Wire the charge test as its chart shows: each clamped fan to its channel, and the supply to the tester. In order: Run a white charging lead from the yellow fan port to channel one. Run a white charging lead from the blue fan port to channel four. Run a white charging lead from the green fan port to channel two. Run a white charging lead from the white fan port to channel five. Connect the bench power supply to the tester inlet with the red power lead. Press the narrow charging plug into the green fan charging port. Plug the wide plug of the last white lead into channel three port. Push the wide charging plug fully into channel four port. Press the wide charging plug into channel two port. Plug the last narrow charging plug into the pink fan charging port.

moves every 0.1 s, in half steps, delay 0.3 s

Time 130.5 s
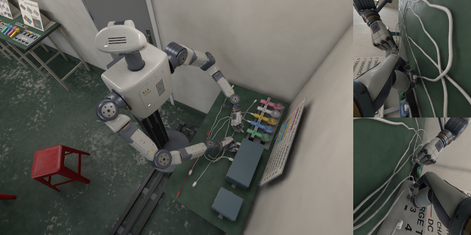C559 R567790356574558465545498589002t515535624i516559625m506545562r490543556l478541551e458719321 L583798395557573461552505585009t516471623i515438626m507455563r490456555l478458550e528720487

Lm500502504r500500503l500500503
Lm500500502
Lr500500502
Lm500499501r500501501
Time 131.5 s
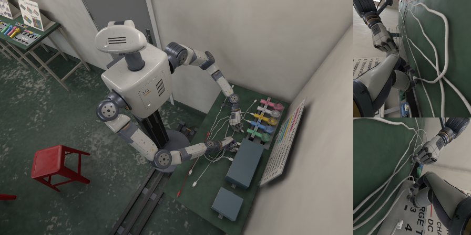C559 R567790356574558465545498589002t515535624i516559625m506545562r490543556l478541551e458719321 L582798395556572460553505584008t516470624i515436626m507457569r490458562l478460555e527720488

L504504508494528492500e493518481
L506504508492528491500m500500502r500501503l501501503
L502504507492526491500t500501500m500500502l500500502
L503502505494522494500m500500502
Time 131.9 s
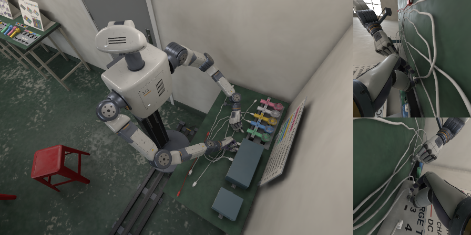C559 R567790356574558465545498589002t515535624i516559625m506545562r490543556l478541551e458719321 L582798396553569450565505576008t515470624i516436626m506456571r490459563l479460557e526722486

L503502503495516496500m500500502
L501502503496512499500r500500501
L499502502498506499500
hold
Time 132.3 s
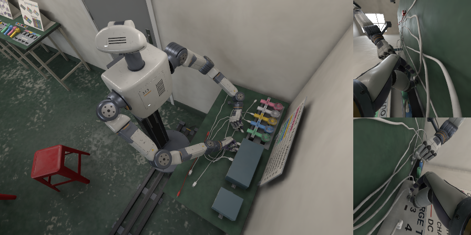C559 R567790356574558464545498589002t515535624i516559625m506545562r490543556l478541551e458719321 L583799397547563438577505563009t515470624i516436626m506457573r490460565l479461559e526725482

L500502500
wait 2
L506502502499512496500t501496500i500505500
L510502503500524494500
L508502500500520494500t501496500i500506500
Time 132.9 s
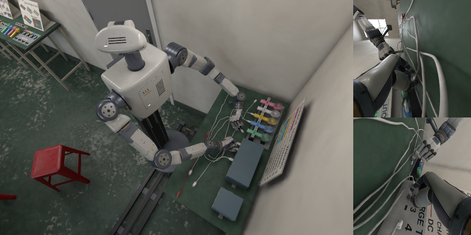C559 R567790356574558464545498589002t515535624i516559625m506545562r490543556l478541551e458719321 L583799397545562435580505560009t514470624i516436626m507457574r490460566l479461559e527725481

Lt501496500i501506500
L498502499500502500500i501506500
Lt501496500i501507499
Lt500496500i501507499
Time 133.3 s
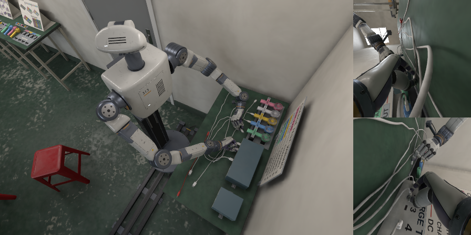C559 R567790356574558465545498589002t515535624i516559625m506545562r490543556l478541551e458719321 L584799397540560431586503551003t515467624i516440626m507457574r490460566l479461559e530725477

L502502501t500496500
Lt500495500
Lt501493498i502510497r500500499
Lt502485494i503518493m500500497r500500497l500500498
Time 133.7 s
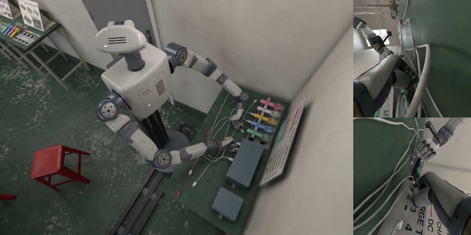C559 R567790356574558465545498589002t515535624i516559625m506545562r490543556l478541551e458719321 L584799397539560430586503550000t515463624i516445626m507457574r490460566l479461559e530725477

Lt503479491i505525489l501500497
Lm500500497r500500497
L501498503t503478491i505525489m500500497r500500497l501499498
L499492502500498500500t503482493i504520491m500500497l500500498
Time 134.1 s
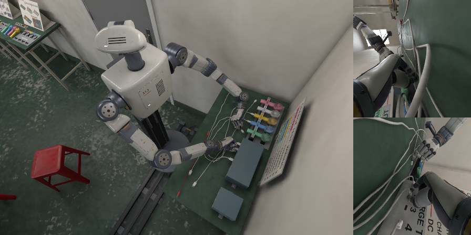C559 R567790356574558465545498589002t515535624i516559625m506545562r490543556l478541551e458719321 L584799397539560430586503550000t515461624i516446626m507456573r490460565l478461559e530725477

L497484501500492500500i504521490m500500497r500500497l500500498
L492482500498486499500t504481492i504520490m500500497l500500498
L487484500499480497500t505480492i504520490m500500497r500499497l500499498
L485486500497474497500t506479491i504521489m500500497l500499498
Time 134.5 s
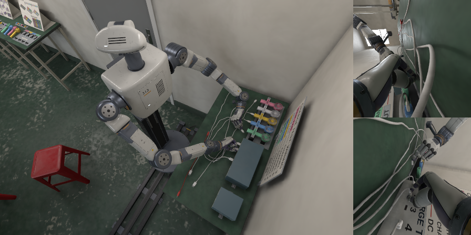C559 R567790356574558465545498589002t515535624i516559625m506545562r490543556l478541551e458719321 L584798397540560431586503551000t512458623i517452625m507456568r490460561l479460555e529724479

L486486498497468497500i504520490r500499498l500499498
L484486497494466498500m500499498r500499498
L487486496495468496500t507480492i504520490l500499499
L491486495497472497500t507483493i503517492m500499498r500499498l500499498
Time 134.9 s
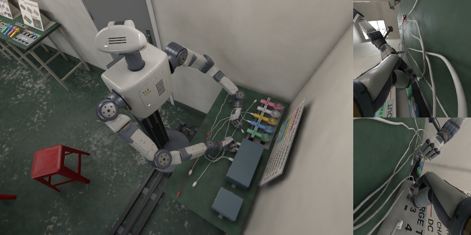C559 R567790356574558465545498589002t515535624i516559625m506545562r490543556l478541551e458719321 L582795398551559437577502564000t510457623i517452625m507456565r490459558l478459552e523724487

L497486495499476497500t505492497i502508497m500499497r500499498
L500488494500480500500t505500500i501501500m500499498
L500490494500484500500t504500500m500500502r500499501l501501501
L501492496500488500500t503499499i500502499m500501504r500500503l501501503
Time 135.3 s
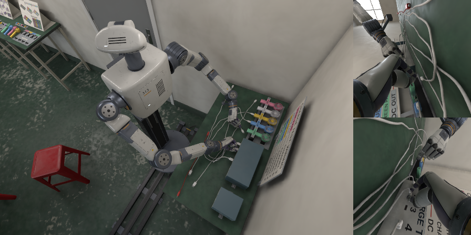C559 R567790356574558465545498589002t515535624i516559625m506545562r490543556l478541551e458719321 L580792397563556447563503577000t510457623i517452625m507455563r490458556l478458551e517724491

L501494498t502498499m500501505r500501504l501501504
L501496498m500501504
Lr500501502l500501502
hold
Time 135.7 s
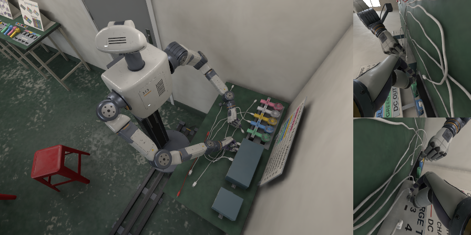C559 R567790356574558465545498589002t515535624i516559625m506545562r490543556l478541551e458719321 L580790396569556454553503584000t512460623i518450625m507455563r490457556l478459551e516723493

Lm500500501
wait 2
L503502499498502499500t502500499i501500500m500500501r500500501l501500501
L505504497498506499500t502508501i500491502m500500503r500500502l500500502
L507508498500510500500t502516501i499482502m500500505r500502503l500501504
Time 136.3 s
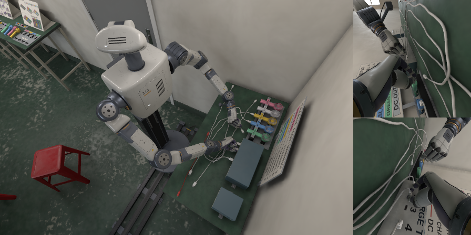C559 R567790356574558465545498589002t515535624i516559625m506545562r490543556l478541551e458719321 L580789396569556455553503585000t512460623i518450625m507456568r490459560l478460554e516723493

L509510497499514502500t501517501i498480500m500500505r500502504l500501504
L509512497497516501500t500511500i497487499
L512512495497518501500
L510520495499518502500r500499501
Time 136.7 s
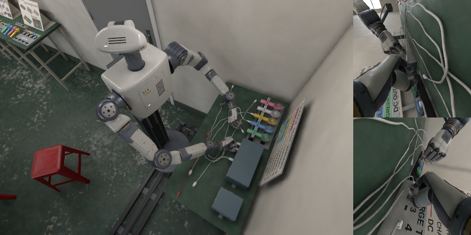C559 R567790356574558465545498589002t515535624i516559625m506545562r490543556l478541551e458719321 L581790396567556451557503582008t514470624i518438627m507456572r491460563l478461557e516724492

L510524495499514502500t501500501i499500500
L505528497500510500500i500501500r500499501
L503526499500504500500
L500522500t500499500i500501500
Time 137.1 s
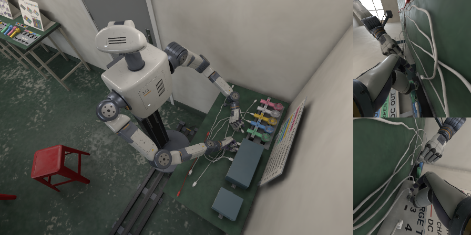C559 R567790356574558464545498589002t515535624i516559625m506545562r490543556l478541551e458719321 L583794394560556443567505575020t514478624i515429626m507456574r491460565l479461559e519726487

L500514500
hold
L500502500
hold
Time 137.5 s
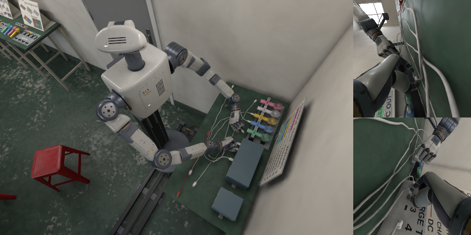C559 R567790356574558465545498589002t515535624i516559625m506545562r490543556l478541551e458719321 L584799394558556441569505573019t515477625i515430626m507456574r491460566l479461559e520728482

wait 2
Lt501495500i500506500
hold
Lt501495500i500506500
Lt501495500i500504500
Lt500495500
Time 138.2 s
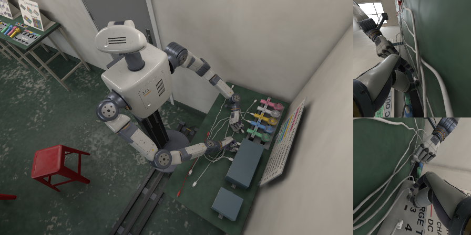C559 R567790356574558465545498589002t515535624i516559625m506545562r490543556l478541551e458719321 L584799394558556441568505573015t514475624i515432626m507456574r491460566l479461559e520729482

Lt500497499i500505499
Lt501490497i501511496m500500498r499500498l500500499
Lt500499500i500499500m500500501r499500500l501500500
Li499496501m500500501r500500501
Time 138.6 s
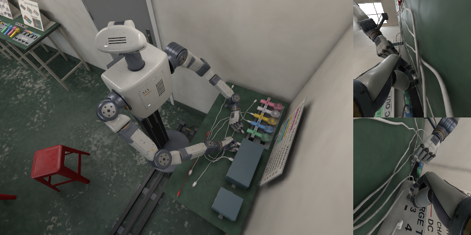C559 R567790356574558465545498589002t515535624i516559625m506545562r490543556l478541551e458719321 L584799394558556441568505573006t515469624i515438626m507456574r491460566l479461559e520729482

Rt504533484i508462476 Lt501500500i500501500m500500501r500500501
Lt500501500i500499500
hold
hold
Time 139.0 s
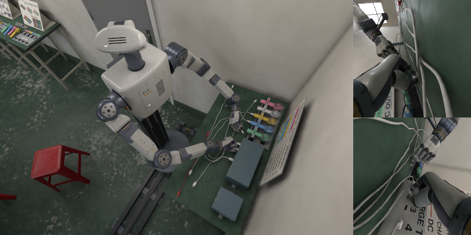C559 R567790356574558465545498589002t515535624i516559625m506545562r490543556l478541551e458719321 L584799394558556441568505573004t515467624i516440625m507456574r490460566l479461559e520729482

hold
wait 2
L500500500500504500500t500503500i499497500
L502500501500508500500
L506500502502516501500
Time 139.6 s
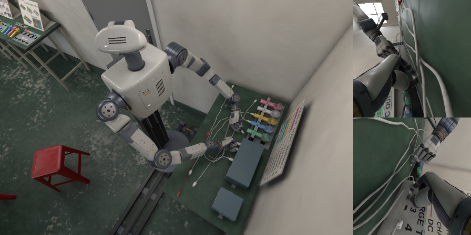C559 R567790356574558465545498589002t516535624i516559625m506545562r490543556l478541551e458719321 L584799394558556441568505573005t515468624i516439625m507456574r490460566l479461559e520729482

L508500500502524501500i500499500
L508500500504532501500
L508500500504534501500
L508500500504528501500
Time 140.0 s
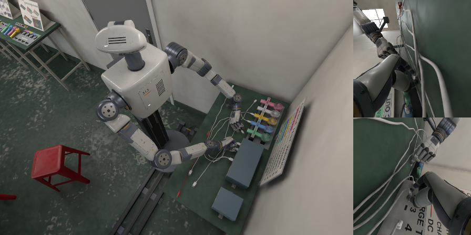C559 R567790356574558464545498589002t516535624i516559625m506545562r490543556l478541551e458719321 L584799394552556436576505565009t515471624i515436625m507456574r490460566l479461559e524728480

L504500499504522501500
hold
hold
L500502500
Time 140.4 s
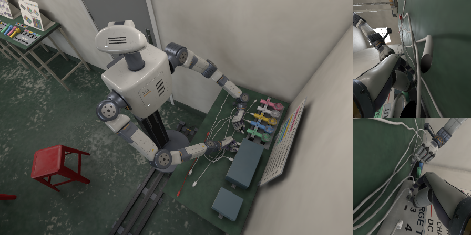C559 R567790357574558464545498589002t516535624i516559625m506545562r490543556l478541551e458719321 L585799394539558428586504550009t515471624i515436625m507456574r490460566l479461559e530726475

hold
Lt501500501
Lt501500501
hold
L500500500500502500500t501495500i500504500
L500502500500504500500t501494500
L500502500500504500500i501504500
L500502500t501494500i501505500
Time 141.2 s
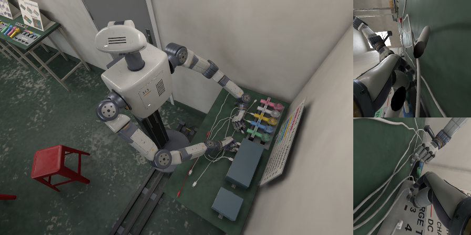C559 R567790357574558464545498589002t516535624i516559625m506545562r490543556l478541551e458719321 L585799394537559428588504547009t514470625i515437625m507456574r490460566l479461559e532726473

Lt501493499
Lt501494498i500504498
Lt502485494i502514494m500500498r500500498l500500498
Lt503476490i504523489m500500497r500500497
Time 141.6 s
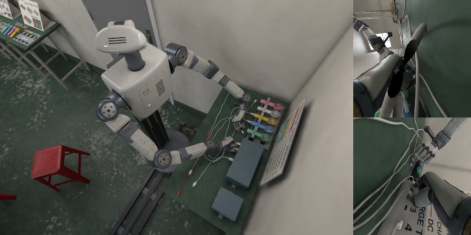C559 R567790356574558464545498589002t516535624i516559625m506545562r490543556l478541551e458719321 L585799394535558427589504546002t514465625i516441626m507456574r490460566l479461559e533725472

Lt503481493i503519493m500500497r500500497l501500497
Lt503480492i503521491m500500497r500500497
Lt505478491i502523489m500500497r500500497l501499497
Lt505480492i504522491m500500497r500500497
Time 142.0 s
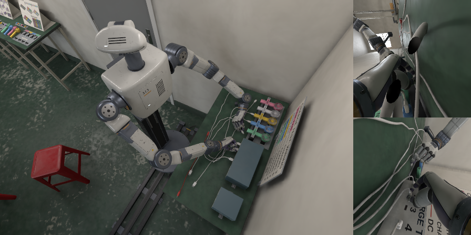C559 R567790356574558465545498589002t516535624i516559625m506545562r490543556l478541551e458719321 L585799394535558427589504546000t514463624i518441625m507456572r490460564l479461558e533725472

Lt505478491i504523490m500500497r500500497l500500498
Lt505476490i504525489m500500497r500499497l500500498
L499500502500498500500t506467484i506533482m500500497l500500498
L498494499500494500500t506469485i507532483m500500497r500499498l500499498
